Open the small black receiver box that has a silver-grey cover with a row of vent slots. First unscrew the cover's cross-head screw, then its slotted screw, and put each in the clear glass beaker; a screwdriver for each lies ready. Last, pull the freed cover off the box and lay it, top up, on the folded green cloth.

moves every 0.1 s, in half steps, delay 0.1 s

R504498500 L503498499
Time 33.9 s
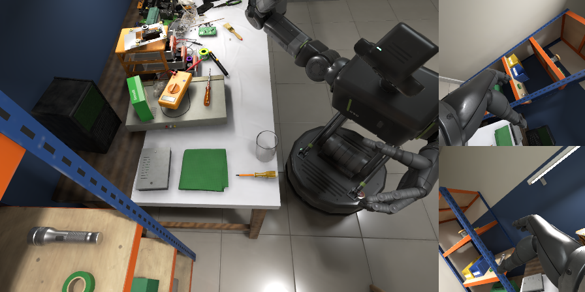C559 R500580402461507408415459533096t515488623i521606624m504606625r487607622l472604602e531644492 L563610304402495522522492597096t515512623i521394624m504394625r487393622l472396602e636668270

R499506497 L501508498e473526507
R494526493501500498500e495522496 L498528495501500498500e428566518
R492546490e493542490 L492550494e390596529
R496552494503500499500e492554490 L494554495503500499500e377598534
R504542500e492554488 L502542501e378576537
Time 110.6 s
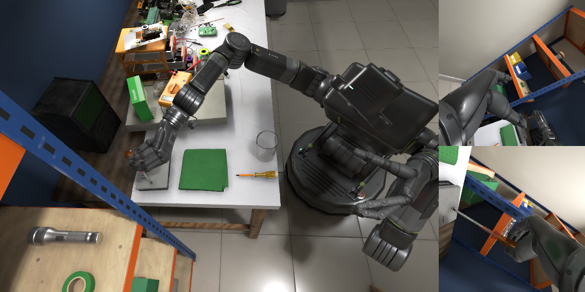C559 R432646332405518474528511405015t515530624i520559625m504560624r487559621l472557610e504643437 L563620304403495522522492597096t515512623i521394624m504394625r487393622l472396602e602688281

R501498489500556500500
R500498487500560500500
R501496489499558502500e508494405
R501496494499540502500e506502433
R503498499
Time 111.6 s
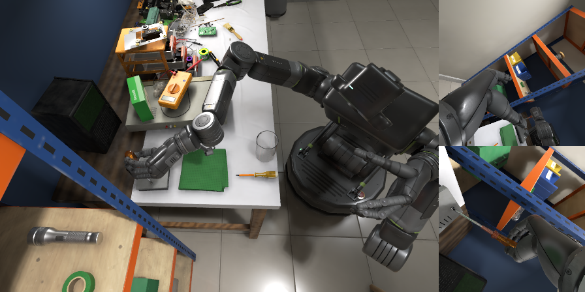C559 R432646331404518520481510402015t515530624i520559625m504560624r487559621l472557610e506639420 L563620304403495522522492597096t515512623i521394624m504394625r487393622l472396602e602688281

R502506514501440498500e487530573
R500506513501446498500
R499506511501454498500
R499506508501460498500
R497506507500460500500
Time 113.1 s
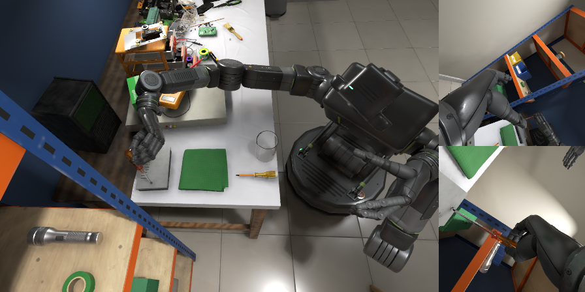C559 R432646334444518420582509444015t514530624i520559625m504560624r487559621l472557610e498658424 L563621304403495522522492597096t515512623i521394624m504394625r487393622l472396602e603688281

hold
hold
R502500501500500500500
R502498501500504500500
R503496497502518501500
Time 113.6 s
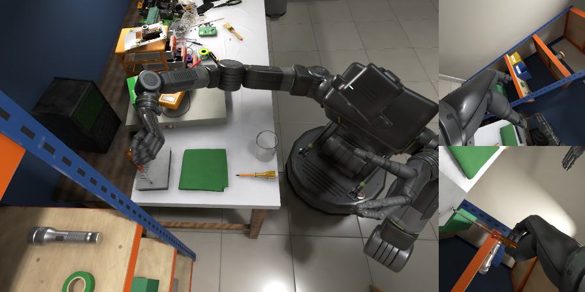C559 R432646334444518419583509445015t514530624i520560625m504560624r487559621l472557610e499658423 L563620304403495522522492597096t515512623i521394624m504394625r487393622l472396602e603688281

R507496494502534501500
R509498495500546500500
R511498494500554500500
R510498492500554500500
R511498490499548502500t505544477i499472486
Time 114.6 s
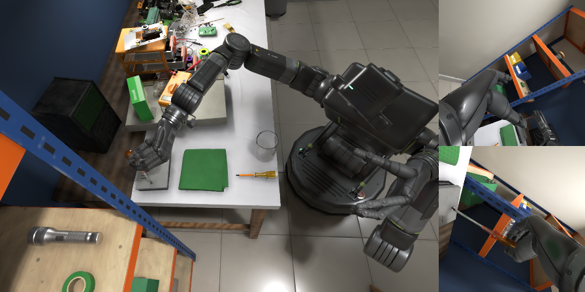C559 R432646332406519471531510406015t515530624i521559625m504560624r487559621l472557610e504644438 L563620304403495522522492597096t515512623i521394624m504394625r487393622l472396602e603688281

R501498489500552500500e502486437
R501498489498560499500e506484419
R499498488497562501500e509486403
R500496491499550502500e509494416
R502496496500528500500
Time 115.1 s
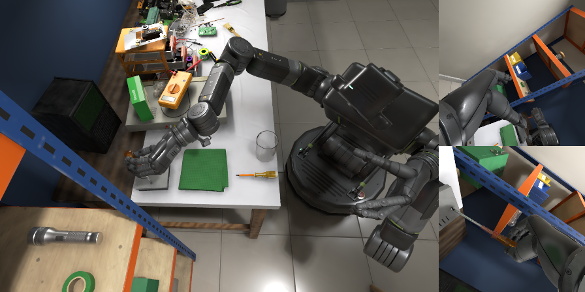C559 R432646332403518513488510401015t515530624i521559625m504560624r487559621l472557610e505639423 L563620304403495522522492597096t515512623i521394624m504394625r487393622l472396602e603688281

R504500502
R503504503
R503506503500488500500
R502506505500466500500
R501506512501448498500
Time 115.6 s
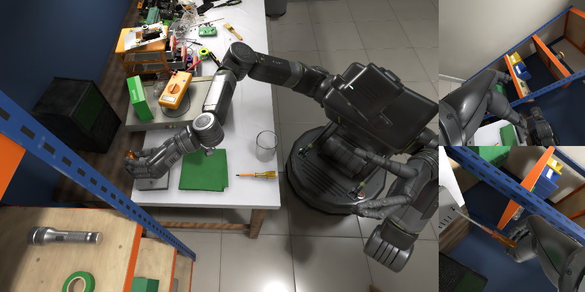C559 R432646331404518523479509403015t515530624i521559625m504560624r487559621l472557610e506639418 L563620304403495522522492597096t515512623i521394624m504394625r487393622l472396602e603688281

R501506516501440498500
R502506514501442498500
R501506512501450498500e494522548
R498506510501456498500e492526532
R496506509500460500500e486538520
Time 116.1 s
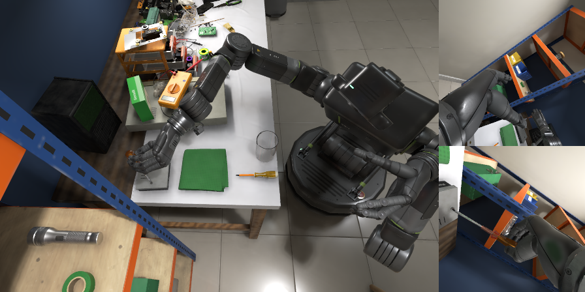C559 R433646332404518480522510403015t515530624i521560625m504560624r487560621l472557610e504643436 L563620304403495522522492597096t515512623i521394624m504394625r487393622l472396602e603688281

R496506509500460500500e478560510
R498506510501460498500
R497506512501454498500
R495506511502446501500
R493506510500442500500
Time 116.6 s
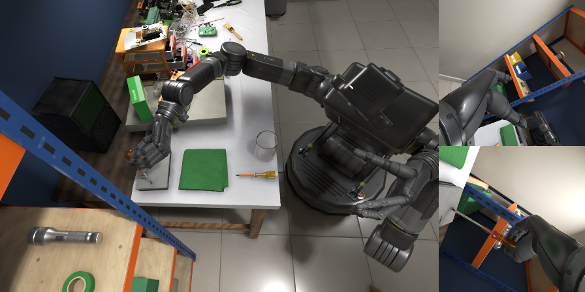C559 R432646333416519449553509416015t515530624i521560625m504560624r487560621l472557610e500655438 L563620304403495522522492597096t515512623i521394624m504394625r487393622l472396602e603688281

R494506508500444500500
R495506506500452500500
R498506504500468500500
hold
hold
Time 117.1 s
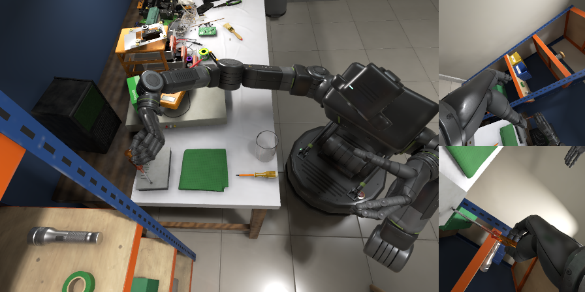C559 R432646334443518420582509444015t515530624i521560625m504560625r487560621l472557610e498659424 L563620304403495522522492597096t515512623i521394624m504394625r487393622l472396602e603688281

R501504503502500501500
hold
hold
R502498501
R503496499502510501500
R504496495502526501500
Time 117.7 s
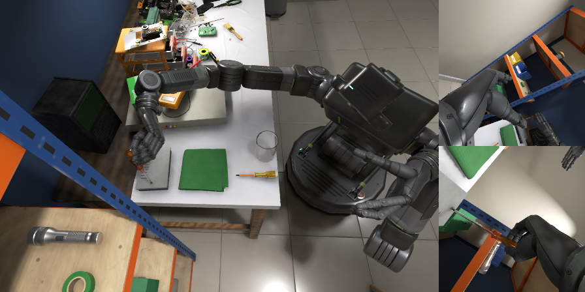C559 R432646334444519419583509444015t515530624i521560625m504560625r487560621l472557610e499658423 L563620304403495522522492597096t515512623i521394624m504394625r487393622l472396602e603688281

R508498497500540500500
R509498495500550500500
R510498492500556500500
R509498489499552502500
R509498491499546502500
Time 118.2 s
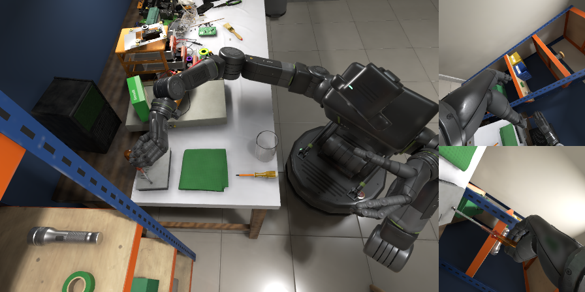C559 R432646333418519446556510418015t515530624i521560625m504560624r487559621l472557610e500656437 L563620304403495522522492597096t515512623i521394624m504394625r487393622l472396602e603688281

R508498493500542500500
R508498493500540500500e519442482
R505498494500540500500e511464472
R503500493500542500500e504482462
R501498492500548500500
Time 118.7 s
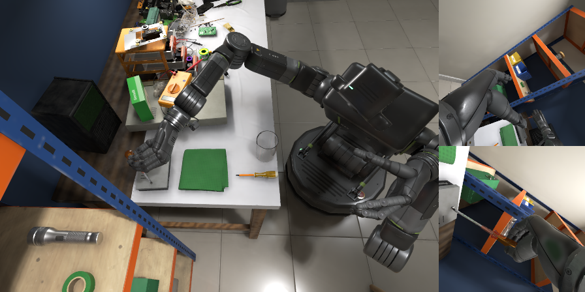C559 R432646332404519477525510404015t515530624i521560625m504560624r487559621l472557610e504643437 L563620304403495522522492597096t515512623i521394624m504394625r487393622l472396602e603688281

R501498489498556499500
R500498487498560499500
R501496489499558502500e508492405
R502496495499540502500e505502432
R503498499
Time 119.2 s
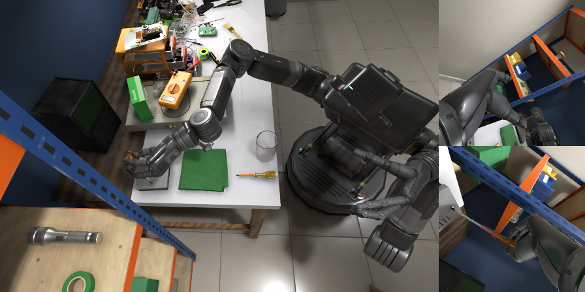C559 R432646331404518521480510402015t515530624i521560625m504560624r487560621l472557610e506638421 L563620304403495522522492597096t515512623i521394624m504394625r487393622l472396602e603688281

R501502503
R501504503500496500500
R503506503501476498500
R503506508501456498500
R502506514501444498500
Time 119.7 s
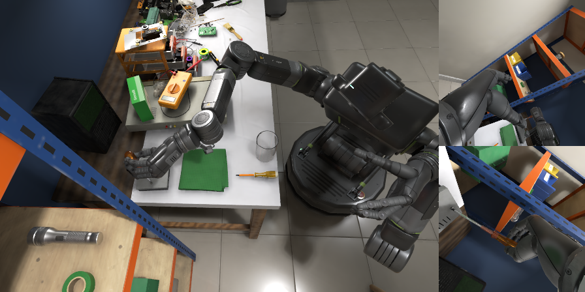C559 R432646331403518516485509402015t515530624i521560625m504560624r487560621l472557610e506639420 L563620304403495522522492597096t515512623i521394624m504394625r487393622l472396602e603688281

R501506516501440498500
R500506513501446498500
R499506511500454500500e494524541
R499506508500458500500e490532526
R498506510501460498500e483552519
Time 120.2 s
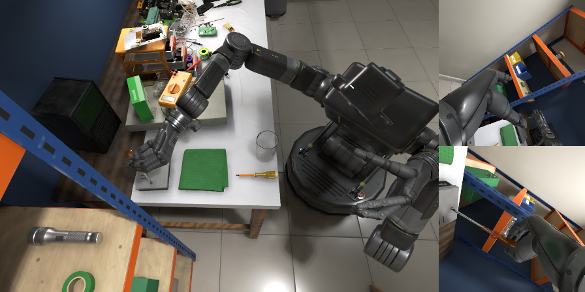C559 R432646332405518474528510405015t515530624i521560625m504560625r487560621l472557610e504643436 L563621304403495522522492597096t515512623i521394624m504394625r487393622l472396602e603688281

R498504510501460498500e477568507
R498506510501458498500e479574493
R495506511502450501500
R493506510502444501500
R493504510500442500500
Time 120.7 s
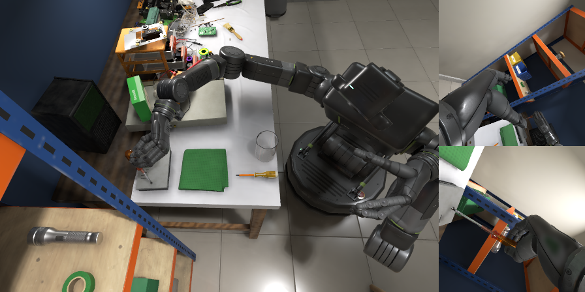C559 R432646333421519442560510421015t515530624i521560625m504560625r487560621l472557610e500657438 L563620304403495522522492597096t515512623i521394624m504394625r487393622l472396602e603688281

R494504508500446500500
R498504505500458500500
hold
R504504502
R504504502502498501500t506543478i498471485m501491496
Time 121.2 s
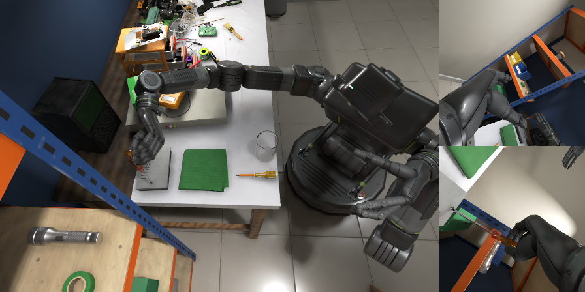C559 R432646334444518419582509444015t515530624i521560625m504560625r487560621l472557610e498659423 L563620304403495522522492597096t515512623i521394624m504394625r487393622l472396602e603688281

hold
hold
R500500500
R500498500500502500500
R503496497500518500500
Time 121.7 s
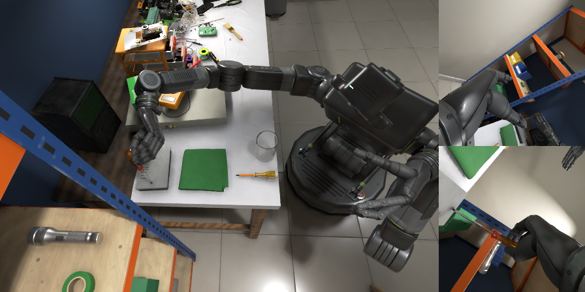C559 R432646334444518419583509445015t515530624i521560625m504560625r487560621l472557610e499659423 L563620304403495522522492597096t515512623i521394624m504394625r487393622l472396602e603688281

R506498496502534501500
R511498496502546501500e502508569
R512498492500554500500e507492558
R511498490500554500500
R509498489500550500500
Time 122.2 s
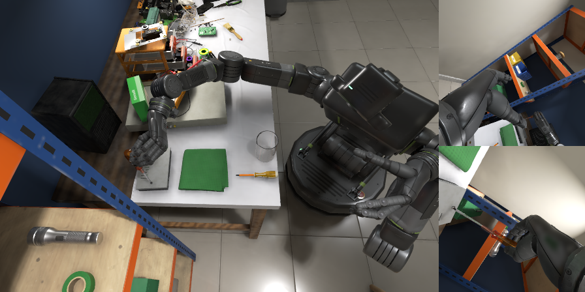C559 R432646333420519443560510420015t516530624i521560625m504560624r487559621l472557610e499659435 L563620304403495522522492597096t515512623i521394624m504394625r487393622l472396602e603688281

R509498491497544501500
R509500491498542499500e517446492
R506498492500542500500e511460476
R504498491500546500500e504478462
R502498490500552500500e501488445
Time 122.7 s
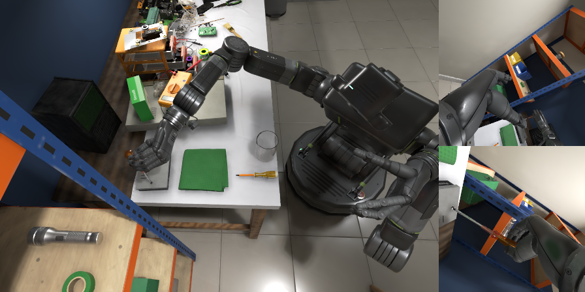C559 R432646332405519476527511404015t516530624i521560625m504560624r487559621l472557610e503647437 L563620304403495522522492597096t515512623i521394624m504394625r487393622l472396602e603688281

R501498489498558499500
R499498488498560499500
R498496490497560501500
R501496494499542502500
hold
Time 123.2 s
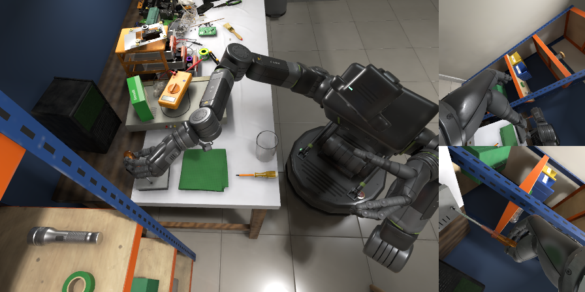C559 R431646331404518521481510402015t516530624i521560625m504560624r487559621l472557610e504642421 L563620304403495522522492597096t515512623i521394624m504394625r487393622l472396602e603688281

R503500503
R503504503498498499500
R502506505500480500500
R503506508501458498500
R502506514501444498500
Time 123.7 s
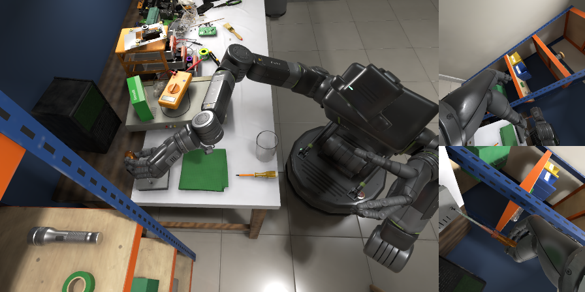C559 R432646331403518517484509402015t516530624i521560625m504560624r487559621l472557610e504642419 L563620304403495522522492597096t515512623i521394624m504394625r487393622l472396602e603687281

R502506514501440498500
R500506513501444498500e491528559
R499506511501448498500
R498506510501454498500
R496506509500456500500
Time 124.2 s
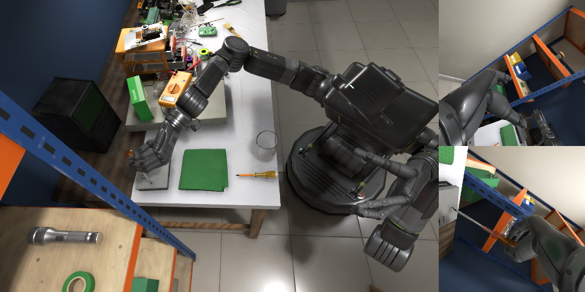C559 R433646332406519473529510405015t516530624i521560625m504560624r487559621l472557610e503646436 L563620304403495522522492597096t515512623i521394624m504394625r487393622l472396602e603688281

R496506509500458500500e480558504
R495506511500454500500e480570491
R495506511501448498500e479566469
R495504511501442498500
R496504509500444500500
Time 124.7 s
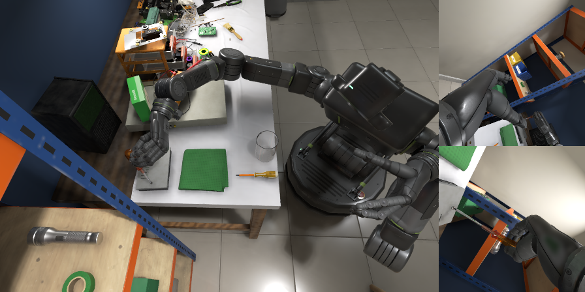C559 R432646334422519440563509423015t516530624i521560625m504560624r487559621l472557610e499658437 L563620304403495522522492597096t515512623i521394624m504394625r487393622l472396602e603688281

R495504506500448500500
R498504504500464500500
R502504501500482500500t504543478
hold
hold
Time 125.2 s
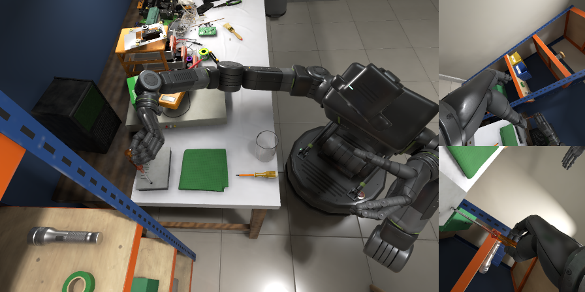C559 R432646334444518419583509445015t515530624i521560625m504560624r487559621l472557610e498659423 L563620304403495522522492597096t515512623i521394624m504394625r487393622l472396602e603688281

R503504499
hold
R503500499
R503496499502506501500
R505496498502522501500
R508496497502538501500
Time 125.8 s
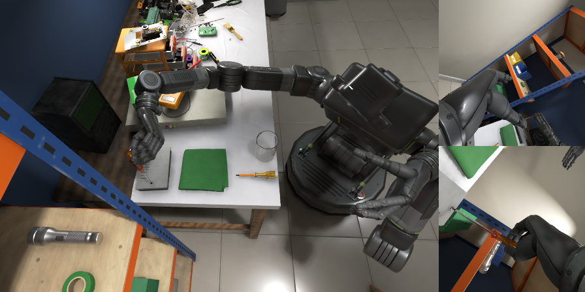C559 R432646334443519420582509444015t515530624i521560625m504560624r487559621l472557610e498659423 L563620304403495522522492597096t515512623i521394624m504394625r487393622l472396602e603688281

R511498496500548500500
R510498492500554500500
R511498490499554502500
R509498489499548502500
R509498491498544499500
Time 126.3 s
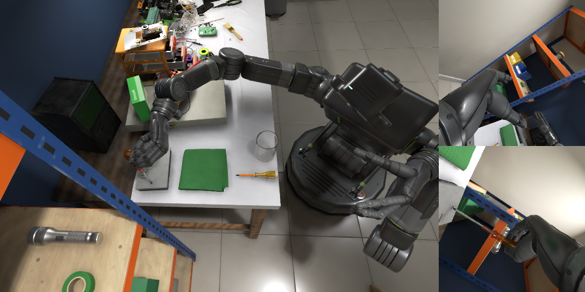C559 R432646333416519449554510416015t516530624i521560625m504560624r487559621l472557610e500656438 L563620304403495522522492597096t515512623i521394624m504394625r487393622l472396602e603688281

R506498492498542499500e514452484
R506498492500542500500e509466471
R504498491500546500500e502482457
R502498490500552500500e501486441
R501498489498558499500
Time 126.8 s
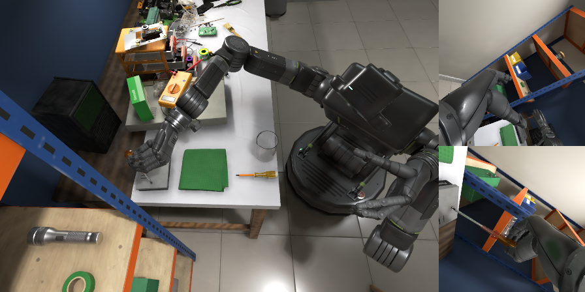C559 R432646332403519482520510403015t515530624i521560625m504560624r487559621l472557610e503645435 L563620304403495522522492597096t515512623i521394624m504394625r487393622l472396602e603688281

R499496488497562501500
R501496489499554502500
R502496495500534500500
R503498499500514500500
R501502503
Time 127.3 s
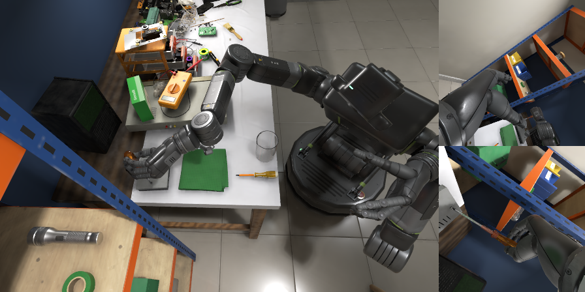C559 R432646331405518524478510403015t516530624i521560625m504560624r487559621l472557610e505641418 L563621303402495522522492597096t515512623i521394624m504394625r487393622l472396602e603688281

R503506503500494500500
R504504506500472500500
R502504510501452498500
R500506515501442498500
R502506514501442498500e489532572
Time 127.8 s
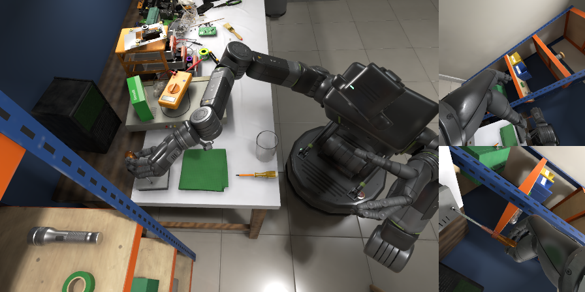C559 R432646332402518510492510401015t515530624i521560625m504560624r487559621l472557610e504642425 L563620304403495522522492597096t515512623i521394624m504394625r487393622l472396602e603688281

R501506512501446498500e492530556
R500506509501450498500e496524542
R498506510500456500500e492530527
R495504511500458500500e483552512
R496504509500456500500e481570498
